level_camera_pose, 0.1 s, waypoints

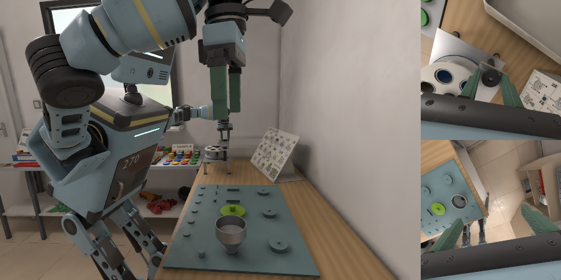R 31 24 363, 0 100 0, -29 0 -96, 110. L 97 331 1529, 0 100 0, 98 0 18, 39. Base. Camera 517, -1 21 98, 100 4 0
R508506341500600500471500404110 L524583632500600500598500518039 B500500500

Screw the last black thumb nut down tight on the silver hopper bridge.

L524583632501600500590499543040
